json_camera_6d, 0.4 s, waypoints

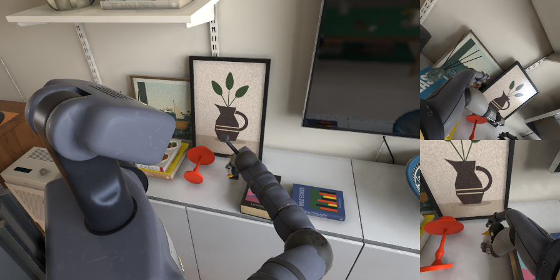R 85 86 1014, -41 43 81, 63 -51 59, 40, tips 16 20 124, 24 73 125, 6 77 125, -10 41 57, -22 41 51. L -239 -79 954, 98 -15 12, 19 57 -80, 96, tips 15 12 123, 21 -106 124, 4 -106 125, -13 -107 122, -28 -104 102. Camera 799, -7 -79 -61
{"right": {"position": [0.085, 0.086, 1.014], "rotation": [-0.665, -0.745, 0.057, 0.626, -0.513, 0.587], "gripper": 0.040, "thumb": [0.016, 0.020, 0.124], "index": [0.024, 0.073, 0.125], "middle": [0.006, 0.077, 0.125], "ring": [-0.010, 0.041, 0.057], "little": [-0.022, 0.041, 0.051]}, "left": {"position": [-0.239, -0.079, 0.954], "rotation": [-0.056, -0.804, -0.591, 0.186, 0.574, -0.798], "gripper": 0.096, "thumb": [0.015, 0.012, 0.123], "index": [0.021, -0.106, 0.124], "middle": [0.004, -0.106, 0.125], "ring": [-0.013, -0.107, 0.122], "little": [-0.028, -0.104, 0.102]}}

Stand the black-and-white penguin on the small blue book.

{"right": {"position": [0.128, 0.069, 0.978], "rotation": [-0.666, -0.744, 0.057, 0.625, -0.514, 0.588], "gripper": 0.026, "thumb": [0.017, 0.039, 0.120], "index": [0.023, 0.066, 0.124], "middle": [0.006, 0.064, 0.122], "ring": [-0.010, 0.042, 0.056], "little": [-0.021, 0.042, 0.051]}, "left": {"position": [-0.239, -0.079, 0.953], "rotation": [-0.056, -0.804, -0.592, 0.186, 0.574, -0.798], "gripper": 0.096, "thumb": [0.015, 0.012, 0.123], "index": [0.021, -0.106, 0.124], "middle": [0.004, -0.106, 0.125], "ring": [-0.013, -0.107, 0.122], "little": [-0.028, -0.104, 0.102]}}
